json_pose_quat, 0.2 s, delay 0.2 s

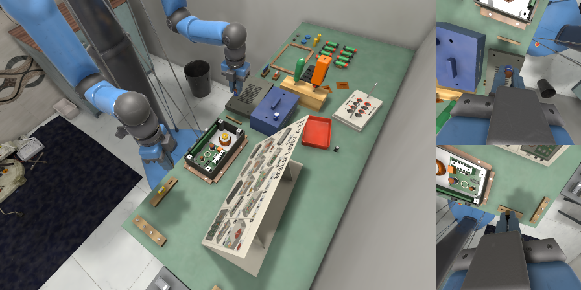R 423 -261 201, 12 -2 -99, 54 -84 8, 8. L 396 148 148, 0 0 -100, -100 -10 0, 17. Base. Camera 777 -404 780, -38 40 -83, 81 58 -9
{"right": {"position": [0.423, -0.261, 0.201], "rotation": [0.026, 0.957, 0.284, 0.057], "gripper": 0.008}, "left": {"position": [0.396, 0.148, 0.148], "rotation": [0.002, 0.741, -0.671, -0.001], "gripper": 0.017}, "base": [0.000, 0.000, 0.000]}

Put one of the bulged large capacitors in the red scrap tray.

{"right": {"position": [0.424, -0.262, 0.200], "rotation": [0.026, 0.957, 0.284, 0.056], "gripper": 0.000}, "left": {"position": [0.396, 0.147, 0.148], "gripper": 0.000}, "base": [0.008, -0.023, 0.115]}
